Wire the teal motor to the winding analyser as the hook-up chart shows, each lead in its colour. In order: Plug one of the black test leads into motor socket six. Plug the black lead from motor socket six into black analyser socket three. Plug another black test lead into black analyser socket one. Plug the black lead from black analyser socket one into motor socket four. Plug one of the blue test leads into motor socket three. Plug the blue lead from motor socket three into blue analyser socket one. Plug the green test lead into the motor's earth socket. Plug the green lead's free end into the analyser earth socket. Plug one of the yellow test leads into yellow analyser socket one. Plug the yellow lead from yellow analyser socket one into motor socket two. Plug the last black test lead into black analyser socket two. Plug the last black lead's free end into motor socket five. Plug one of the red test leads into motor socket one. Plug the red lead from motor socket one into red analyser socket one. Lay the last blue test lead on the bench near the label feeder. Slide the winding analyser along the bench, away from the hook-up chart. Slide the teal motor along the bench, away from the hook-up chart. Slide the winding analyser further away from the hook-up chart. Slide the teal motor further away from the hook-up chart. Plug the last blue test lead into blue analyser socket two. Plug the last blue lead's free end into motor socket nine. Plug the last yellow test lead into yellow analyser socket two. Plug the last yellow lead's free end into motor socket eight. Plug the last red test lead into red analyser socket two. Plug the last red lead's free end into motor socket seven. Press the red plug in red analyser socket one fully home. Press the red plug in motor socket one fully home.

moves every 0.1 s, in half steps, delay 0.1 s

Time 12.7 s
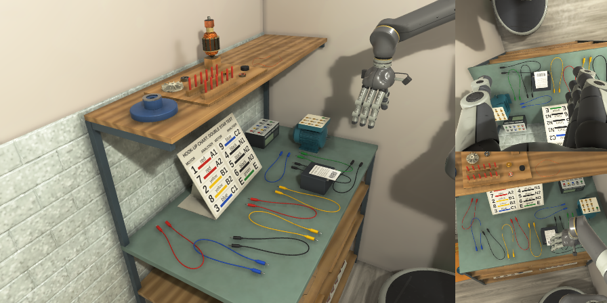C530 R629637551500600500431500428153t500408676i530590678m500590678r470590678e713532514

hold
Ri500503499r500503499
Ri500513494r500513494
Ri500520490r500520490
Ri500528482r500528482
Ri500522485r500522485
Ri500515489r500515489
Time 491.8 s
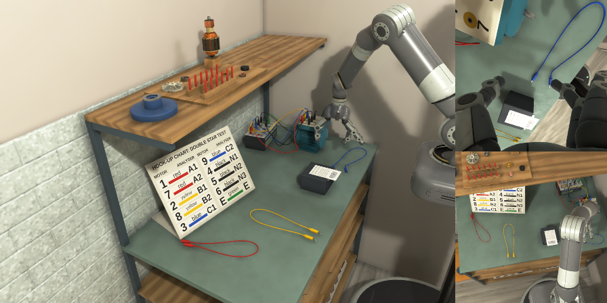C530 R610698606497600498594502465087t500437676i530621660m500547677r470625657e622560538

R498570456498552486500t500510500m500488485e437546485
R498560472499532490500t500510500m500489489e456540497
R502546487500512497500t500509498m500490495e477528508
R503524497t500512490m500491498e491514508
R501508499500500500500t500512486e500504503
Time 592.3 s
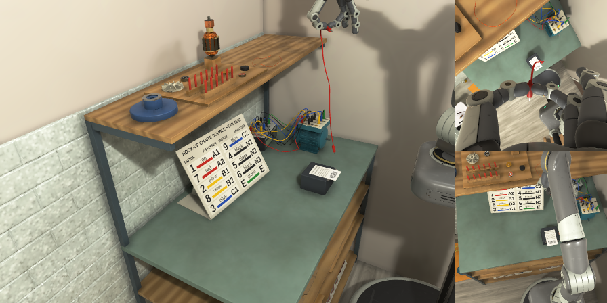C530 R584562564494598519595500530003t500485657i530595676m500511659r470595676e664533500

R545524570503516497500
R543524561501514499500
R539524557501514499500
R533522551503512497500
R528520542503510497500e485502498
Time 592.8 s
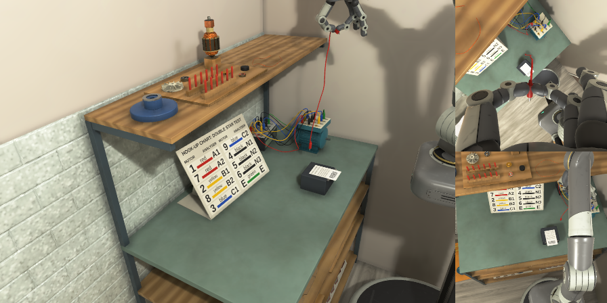C530 R596569582499598520599498516003t500485657i530595676m500511659r470595676e663533502

R521516532501508499500e485502495
R516512523500506500500e490500501
R512506516
hold
R499498499501500499500
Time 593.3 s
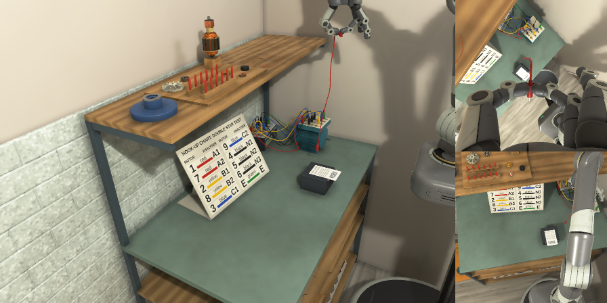C530 R601572589501598520599497510003t500485657i530595676m500511659r470595676e661533502

hold
hold
R501500501
hold
hold
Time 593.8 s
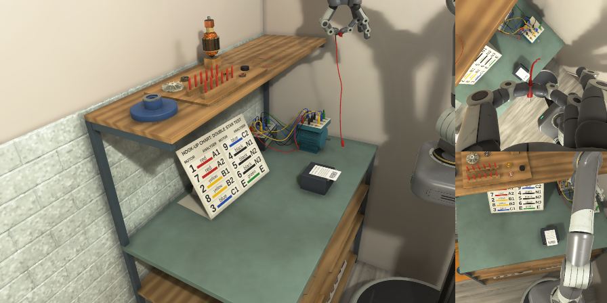C530 R601572589501598521599496510003t500485657i530595676m500511659r470595676e660533502

hold
hold
hold
hold
hold
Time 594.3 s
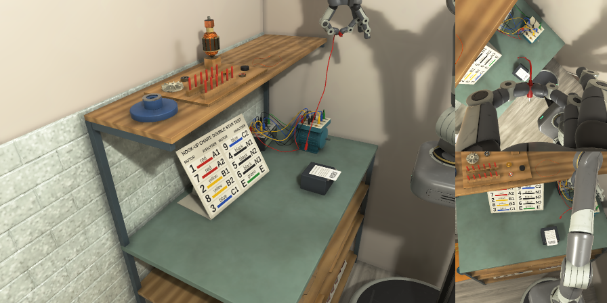C530 R601572589501598521599496510003t500485657i530595676m500511659r470595676e660533502

hold
hold
hold
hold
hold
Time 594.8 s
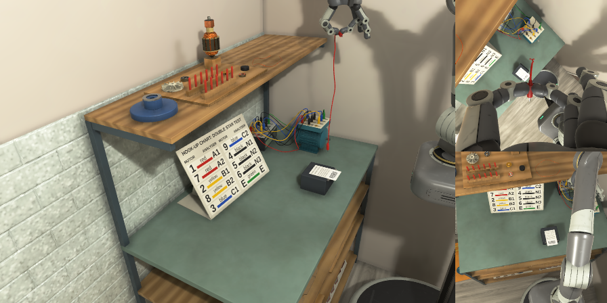C530 R601572589501598521599496510003t500485657i530595676m500511659r470595676e660533502

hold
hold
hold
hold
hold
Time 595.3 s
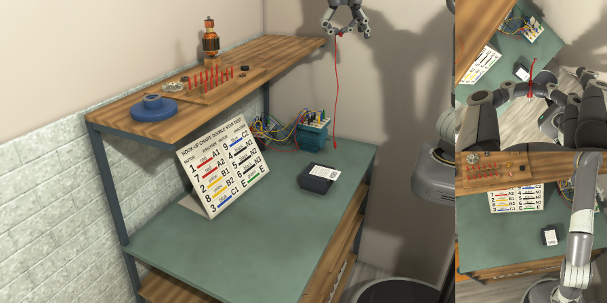C530 R601572589501598521599496510003t500485657i530595676m500511659r470595676e660533502

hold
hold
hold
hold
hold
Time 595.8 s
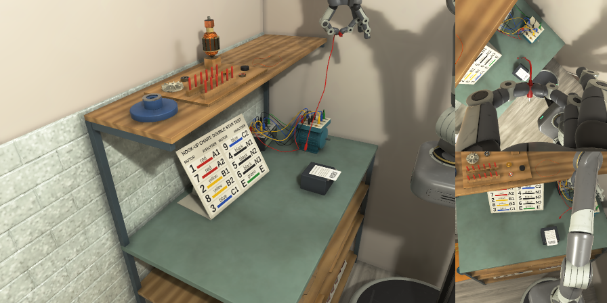C530 R601572589501598521599496510003t500485657i530595676m500511659r470595676e660533502

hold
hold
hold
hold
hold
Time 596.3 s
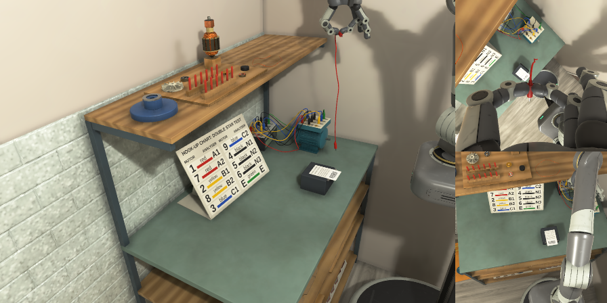C530 R601572589501598521599496510003t500485657i530595676m500511659r470595676e660533502

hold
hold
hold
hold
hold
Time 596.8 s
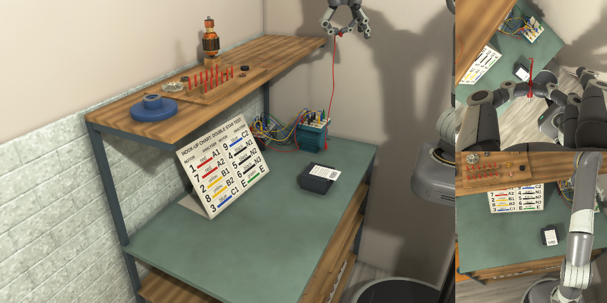C530 R601572589501598521599496510003t500485657i530595676m500511659r470595676e660533502

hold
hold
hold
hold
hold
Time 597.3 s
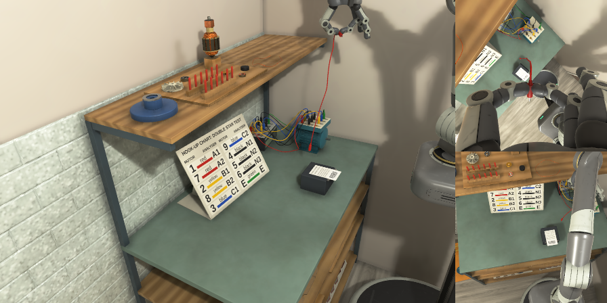C530 R601572589501598521599496510003t500485657i530595676m500511659r470595676e660533502

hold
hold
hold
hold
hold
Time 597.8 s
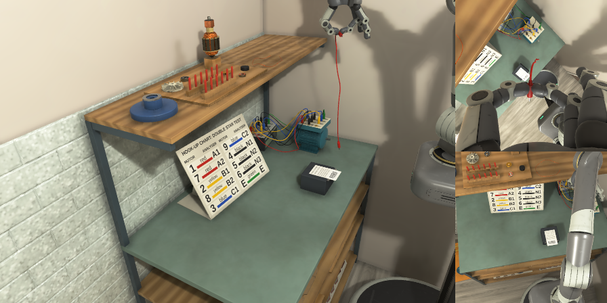C530 R601572589501598521599496510003t500485657i530595676m500511659r470595676e660533502

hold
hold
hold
R504522504
R508544512
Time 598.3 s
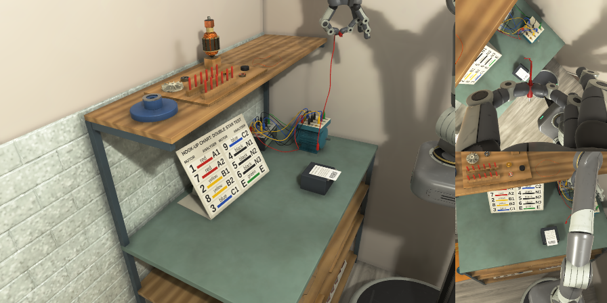C530 R601573589501598521599496510003t500485657i530595676m500511659r470595676e661533502

R509550513
R508550512
R505544509
R507538507501500501500
R507534507507500502500
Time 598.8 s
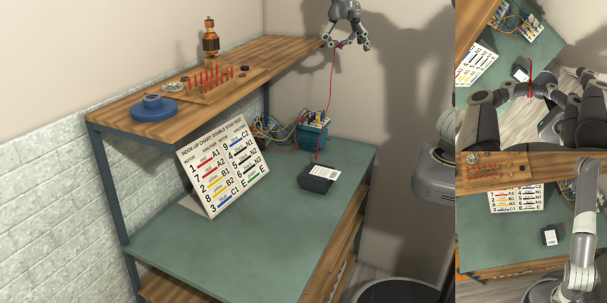C530 R603586592502598521599496510003t500485657i530595676m500511659r470595676e665533503

R510530507511500500500
R515528511514498501500
R518530513514498503500
R523534519514500503500
R527538521514500501500
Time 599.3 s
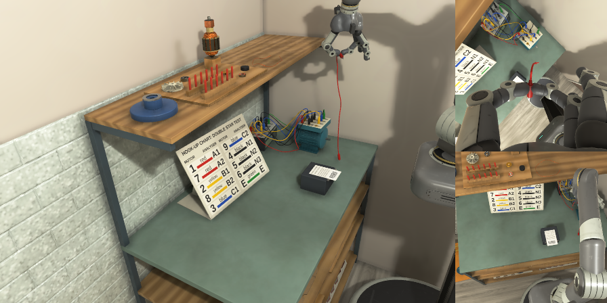C530 R607595595500595531599497511003t500485657i530595676m500511659r470595676e680532506

R527546521514500501500
R527554521513500502500
R527564521514500503500
R525570518515500502500
R518566513514500501500
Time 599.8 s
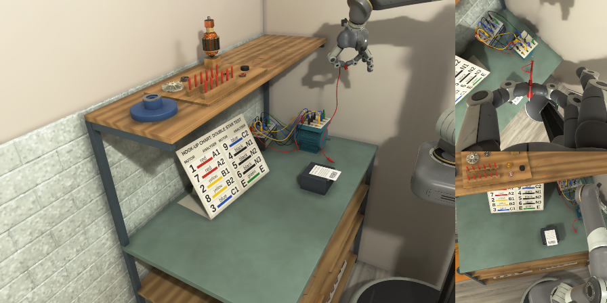C530 R614610602498590543599497510003t500485657i530595676m500511659r470595676e689533507

R511556509513500502500
R507532505508500500500
hold
hold
R500500500
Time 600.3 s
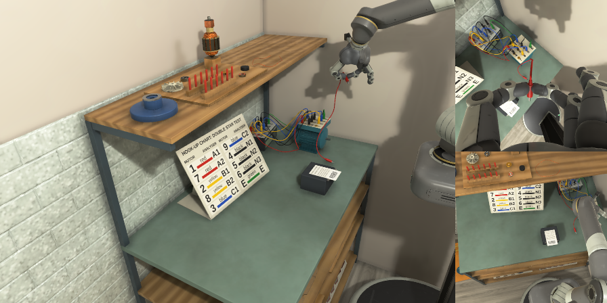C530 R616620603498587550599497510003t500485657i530595676m500511659r470595676e690533507

hold
hold
hold
R497470494494500500500e498498491
R493440487489500500500e496498490
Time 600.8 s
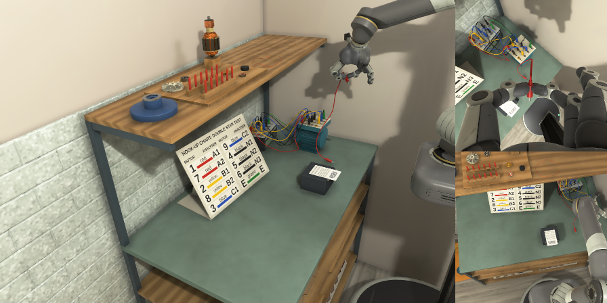C530 R616619603498587549599496510003t500485657i530595676m500511659r470595676e690533506

R492420480482500498500e490498495
R490414477479500498500e479498501
R485418478476502498500e462496500
R483426478476502498500
R480438478479500498500
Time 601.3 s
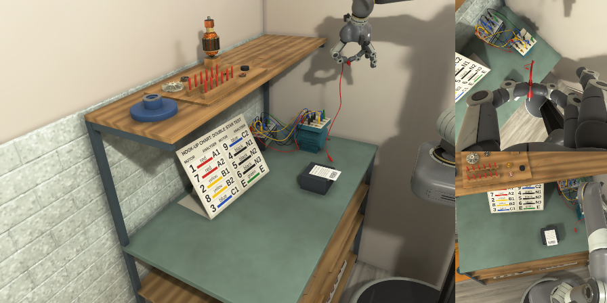C530 R614598598500594534599497510003t500485657i530595676m500511659r470595676e683532505

R477450478485500498500
R471464475487500498500
R466478472490500498500
R463488472494500500500
R462492470
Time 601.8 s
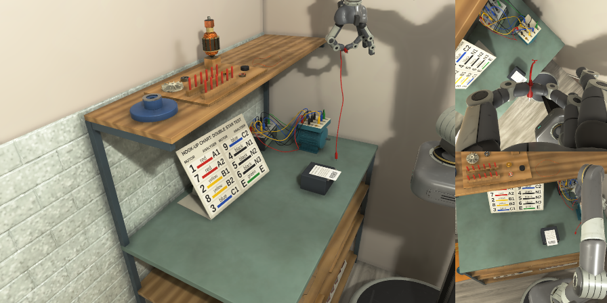C530 R606587590501598522599497510003t500485657i530595676m500511659r470595676e672532504

R466494472
R467500473
R471504480
R478504485
R486504491
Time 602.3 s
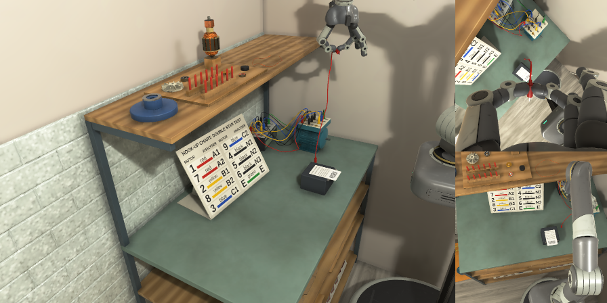C530 R598587584501598521599497510003t500485657i530595676m500511659r470595676e669532503

R494508497
R500514506
R505516512
R509518519
R513522523503500500500
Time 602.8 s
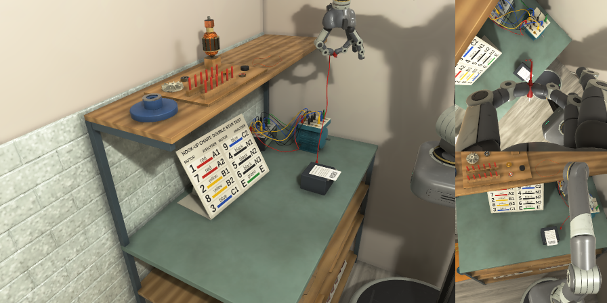C530 R596590584501598521599497510003t500485657i530595676m500511659r470595676e668532503

R516526529508500500500
R518530532510500502500
R518534535510498502500
R518538535513500502500
R517546533517500501500
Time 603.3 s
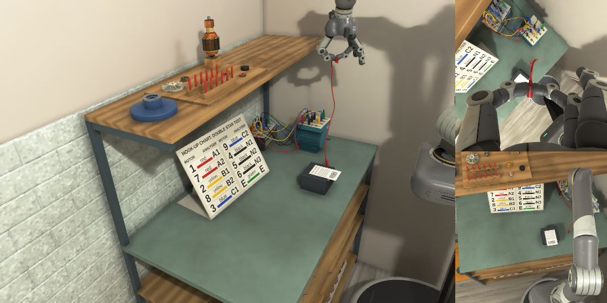C530 R601599593500596528599497510003t500485657i530595676m500511659r470595676e671532503

R516552529518498502500
R513556526520498504500
R510560520521500502500
R507558513520500501500
R504548507518500502500
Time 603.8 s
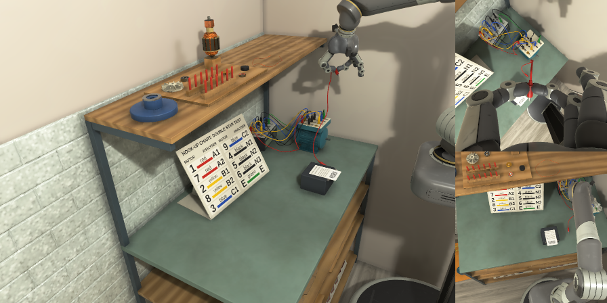C530 R605614601499590544599496510003t500485657i530595676m500511660r470595676e676532504

R501528504
R501508501504500502500
hold
hold
hold
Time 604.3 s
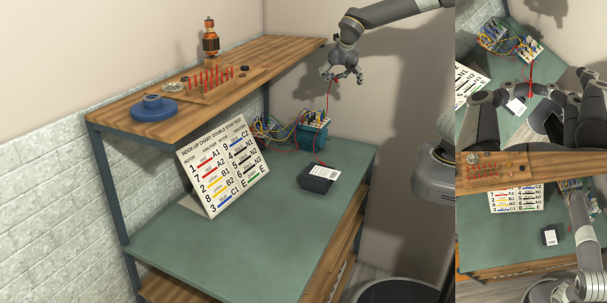C530 R605619602498587550599497510003t500485657i530595676m500511660r470595676e677532504

hold
hold
R499526499
R496556501
R488584505500498500500
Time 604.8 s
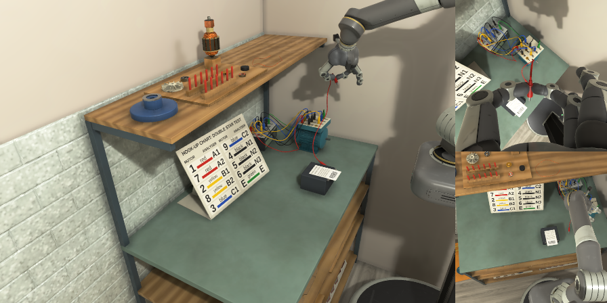C530 R605621602498587550599497510003t500485657i530595676m500511660r470595676e676532504

R480600508499494501500
R467604511498490504500e397514494
R458598517498488507500
R451584521502484511500
R452572522508480517500
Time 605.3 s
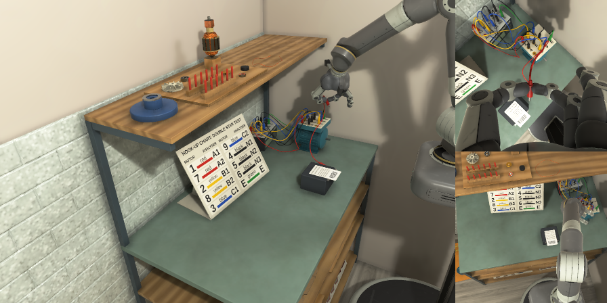C530 R596650605492587549598500518003t500485657i530595676m500511659r470595676e647537504

R458550517509480519500
R464532514509482519500
R467524511511484517500
R470520511511484517500
R468518510511486517500
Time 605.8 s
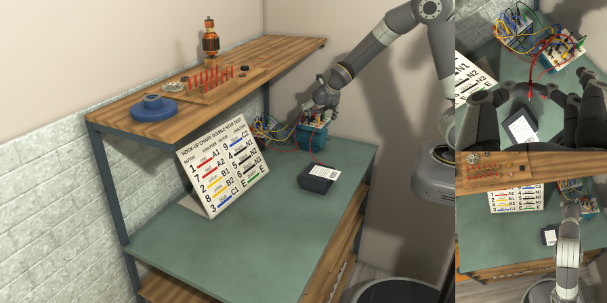C530 R585662610471580553593512534003t500485657i530595676m500511659r470595676e644539514

R464514514513486520500
R454514515519484523500
R448512518522484526500
R445510520526488528500
R441506524529494528500
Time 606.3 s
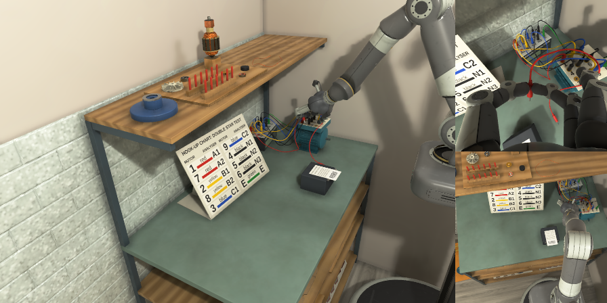C530 R573666615449563559584523549003t500485657i530595676m500511659r470595676e642544528

R439504529533498524500
R435504535536504519500
R433504542539510516500
R433508551541514512500e400582516
R431514558539516507500t500516491i500499500m500474483e398594510
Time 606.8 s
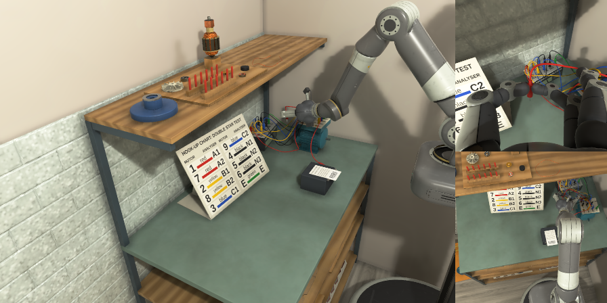C530 R555667625442531575582521554003t500485657i530595676m500511659r470595676e620560535

R429520562539518504500e403606513
R432528568538520500500e412616516
R435540568531518498500e424622518
R438552565524514497500
R449564560517510495500
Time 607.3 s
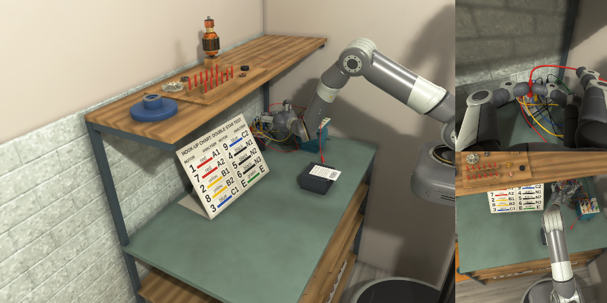C530 R538675644455504589589505545003t500485657i530595676m500511660r470595676e598591540

R461574549509508495500
R473572536
R482560522
R491540511
R497516503
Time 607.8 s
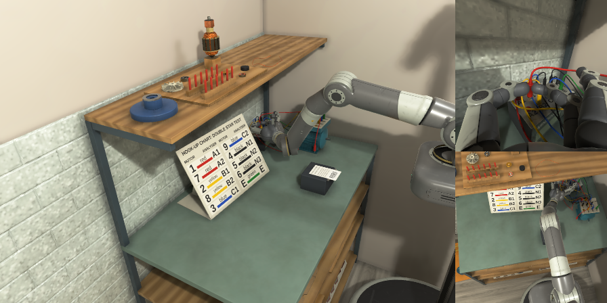C530 R530693654460500592592500540003t500485657i530595676m500511660r470595676e594614546

hold
hold
hold
hold
hold
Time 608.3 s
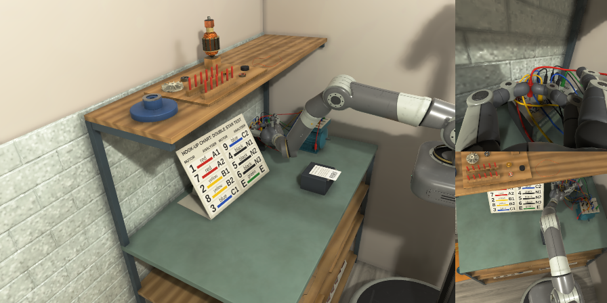C530 R530694654460500592592500540003t500485657i530595676m500511660r470595676e594614546

hold
hold
hold
hold
hold
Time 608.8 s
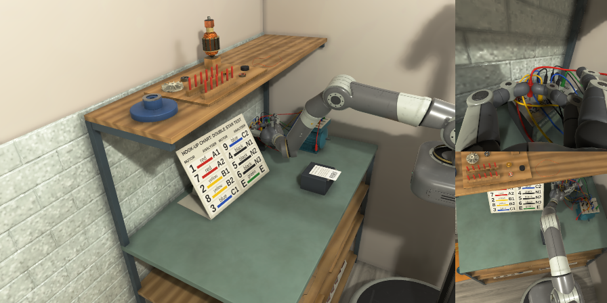C530 R530693654460500591591500540003t500485657i530595676m500511660r470595676e594614546

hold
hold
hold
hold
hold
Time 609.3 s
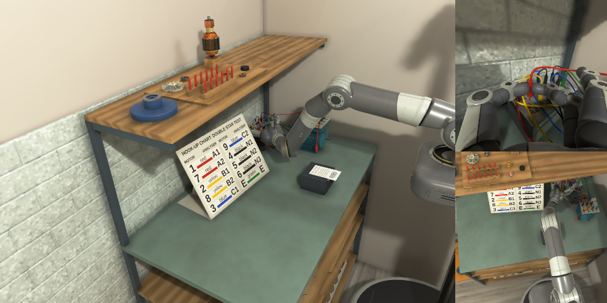C530 R530693654460500591591500540003t500485657i530595676m500511660r470595676e594614546

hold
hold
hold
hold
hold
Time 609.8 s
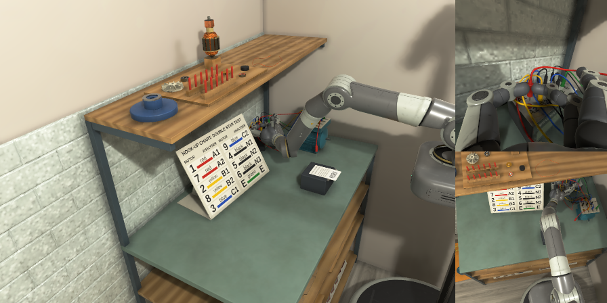C530 R530693654460500591591500540003t500485657i530595676m500511660r470595676e594614546

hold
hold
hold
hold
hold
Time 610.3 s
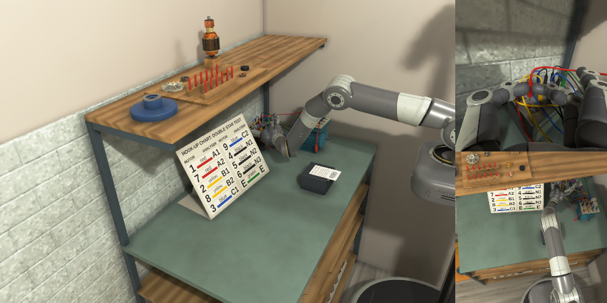C530 R529693654460500591591500540003t500485657i530595676m500511660r470595676e594614546

Re492504488
R500502500e480512469
Re476516462
Re476518459
Re475522455
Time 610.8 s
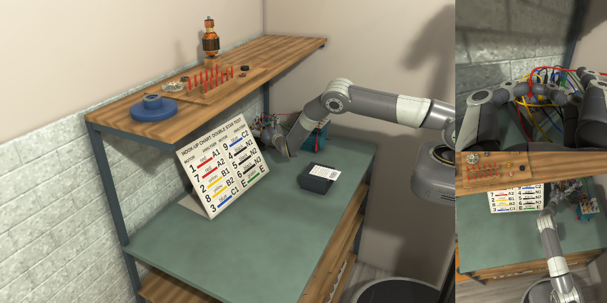C530 R529694654459500591591500541003t500485657i530595676m500511660r470595676e590617538

Re476524454
Re480524461
R500500500e481530458
Re482532457
Re485534460
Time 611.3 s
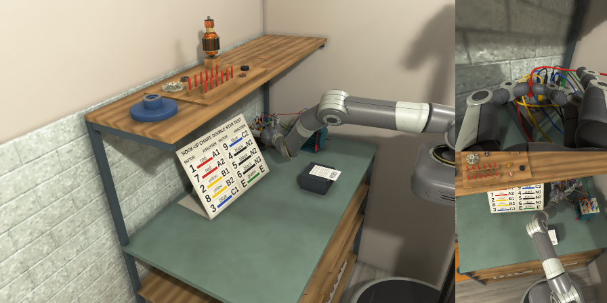C530 R530694655459500591591501541003t500485657i530595676m500511660r470595676e585622529

R500490497
R502472496499500499500e495482483
R505460493e498462483
R506456492496500498500e498458483
R509452489e501450483
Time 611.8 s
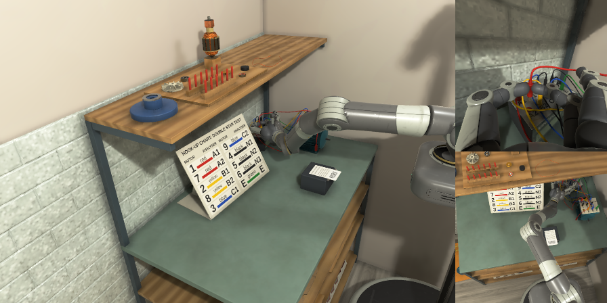C530 R530688654459501591591500541003t500485657i530595676m500511660r470595676e583622521

R512450486496500498500e502446479
R519452482494502497500e505440479
R527454476493502495500
R537456472492502497500
R545460469492504497500
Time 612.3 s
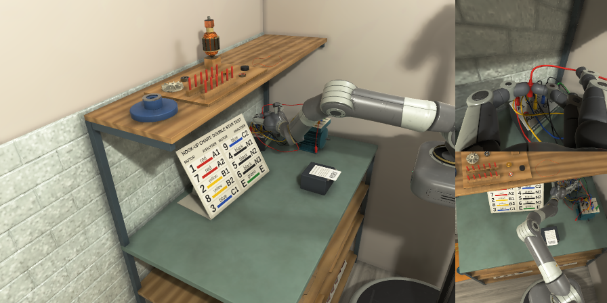C530 R535674648460507591592500540003t500485657i530595676m500511660r470595676e585601514

R552462465490504495500
R557464461490502495500
R564462460489504497500
R567460460485506495500e542416469
R564458460483506494500
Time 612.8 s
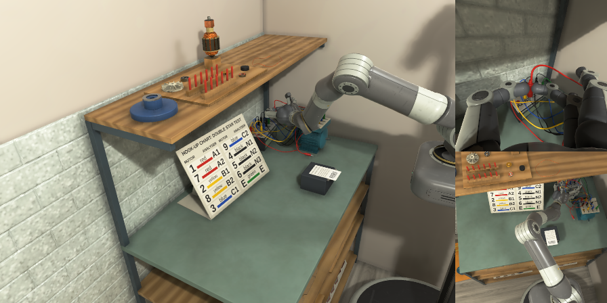C530 R551664638463518591593501537003t500485657i530595676m500511660r470595676e594579506

R565456462483506494500
R565454465482506492500
R564450466480508494500
R564446469480508494500
R561446469480508494500e574436456
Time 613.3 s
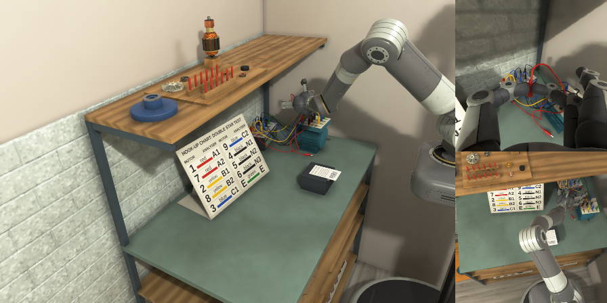C530 R569652627470536589595501532003t500485657i530595676m500511660r470595676e614555499

R561446471479508492500e566450445
R559444473476508492500e559462440
R558444477475508493500
R553444478473508495500
R549442479473508495500
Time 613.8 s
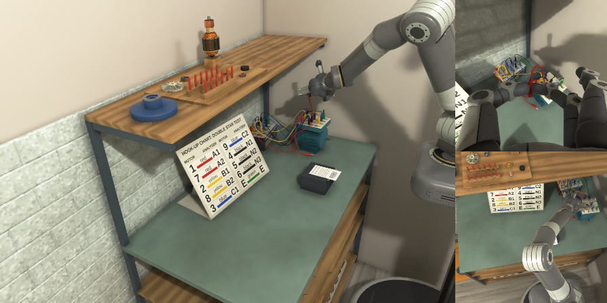C530 R586638619478556580597501525003t500485657i530595676m500511660r470595676e629545484

R548438478475508493500
R546434479473510492500e496510457
R543432479472510493500e498506474
R540432482473508495500
R532434482475508493500
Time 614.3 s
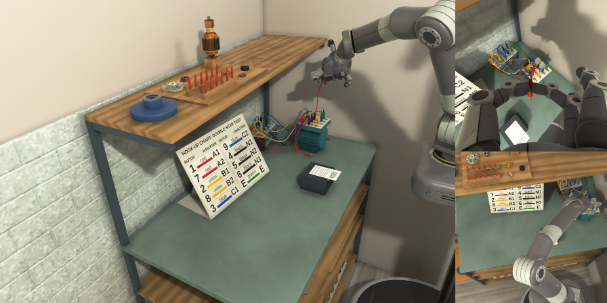C530 R600621612487575565598502518003t500485657i530595676m500511660r470595676e631546474

R529434481475508493500
R522436483475506493500
R518438484475504493500
R512440486476502492500
R509444486478502493500
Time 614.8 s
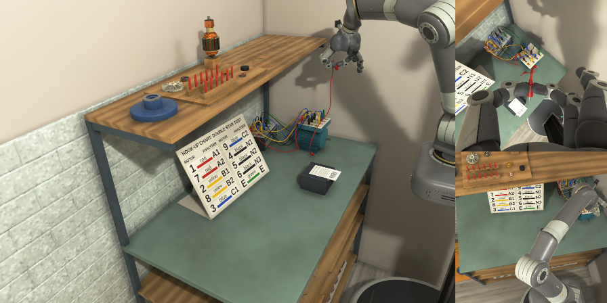C530 R606606607494588548599500513003t500485657i530595676m500511660r470595676e633544477

R506448486479502495500e517486539
R505452487480502496500e517486539
R503456489483502496500e511490536
R502464490486502497500e509494530
R500480494e503498519
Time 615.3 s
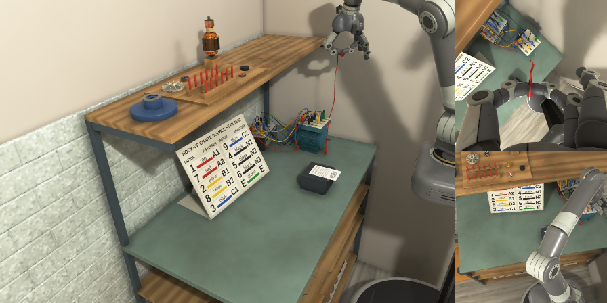C530 R609592602499595530599497511003t500485657i530595676m500511660r470595676e637541488

Re501500507
hold
hold
hold
hold
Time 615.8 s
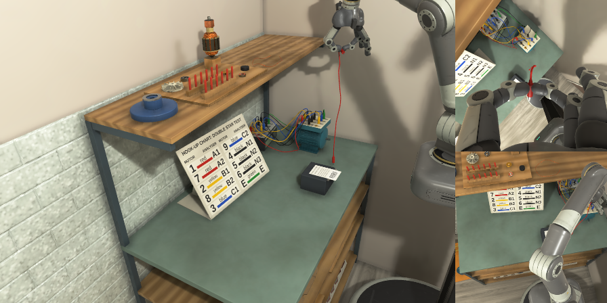C530 R609591602500596528599497510003t500485657i530595676m500511660r470595676e637541489

hold
hold
hold
hold
hold
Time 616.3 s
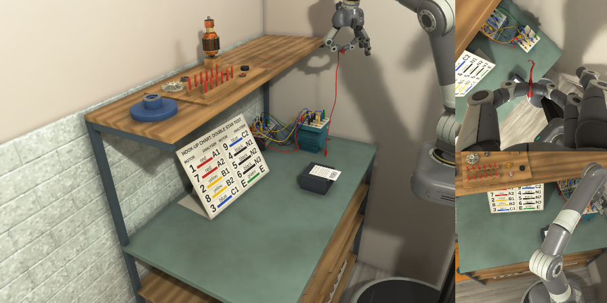C530 R609591602500596528599497510003t500485657i530595676m500511660r470595676e637541489

hold
hold
hold
hold
hold
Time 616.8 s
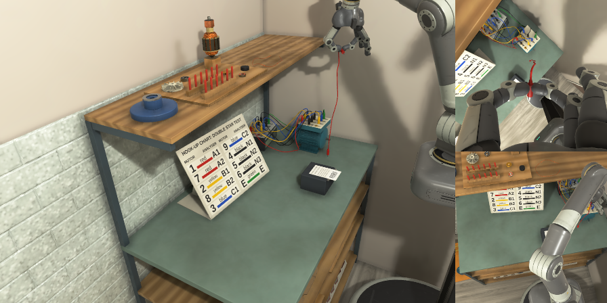C530 R609591602500596528599497510003t500485657i530595676m500511660r470595676e637541489

hold
hold
hold
hold
hold
